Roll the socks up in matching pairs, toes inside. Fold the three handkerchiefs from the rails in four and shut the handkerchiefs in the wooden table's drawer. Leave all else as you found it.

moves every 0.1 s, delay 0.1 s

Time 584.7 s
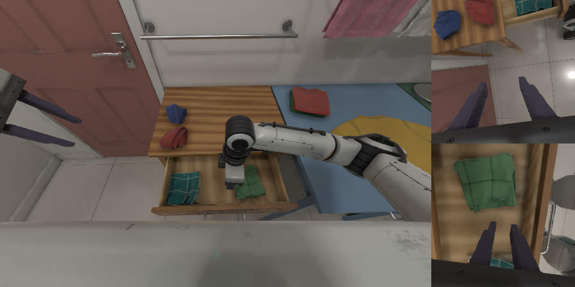C555 R518625294500600491495491401027e592567291 L405576313516595526504526403060e368525226 E500556

R497491481496498500500e497494505
R497493480496498500500e498493505
R497495480497498500500e497493505
R497497479497498500500e497497503
R497499479496498500500
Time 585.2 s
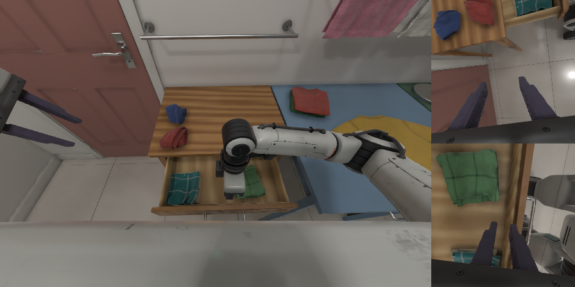C555 R517620283500599486499486401024e591565293 L405576313516595526504526403060e368525226 E500556

R496501479496498500500
R496503477497498500500
R496505477497499500500
R497507478497499500497
R497509480497499501500
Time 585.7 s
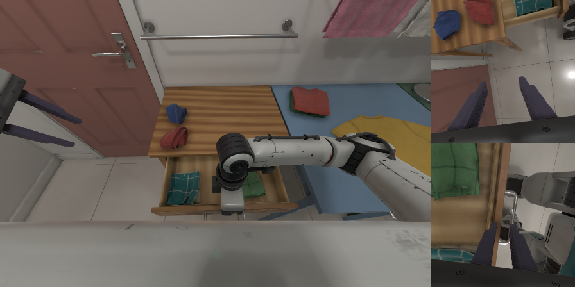C555 R515621271501598480502480402024e588568292 L405576313516595526504526403060e368525226 E500556

R497510483497499501500
R499512488498499500497
R500514493
R500516496
R500517497
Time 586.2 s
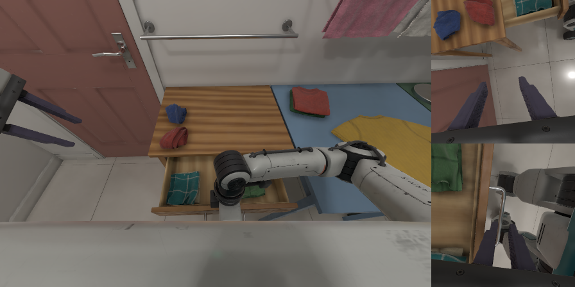C555 R514627263501597476504476403021e587572290 L405576313516595526504526403060e368525226 E500556

R500514498
R500510499
R500505500
hold
hold
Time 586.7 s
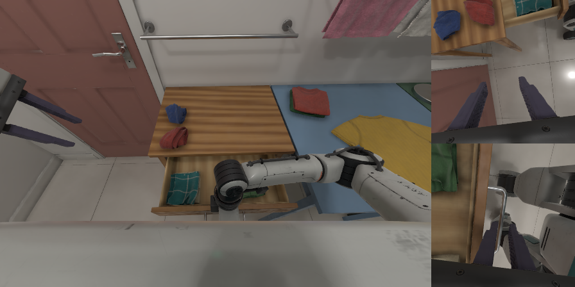C555 R514634262501597476504476403021e587575288 L405576313516595526504526403060e368525226 E500556

R500501500
R500503500
R500505500
R500505500
R500505500
R500506500
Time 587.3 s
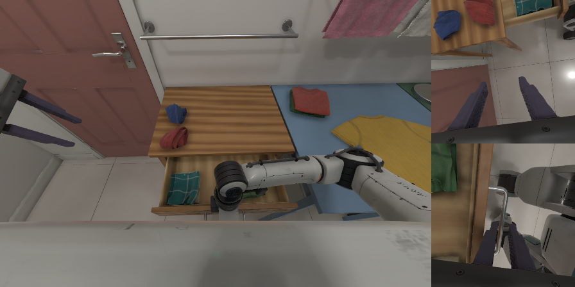C555 R514636262501597476504476403021e588575287 L405576313516595526504526403060e368525226 E500556

R500506500499500501500
R500505500
R500505500500500500500
R500506500
R500506500
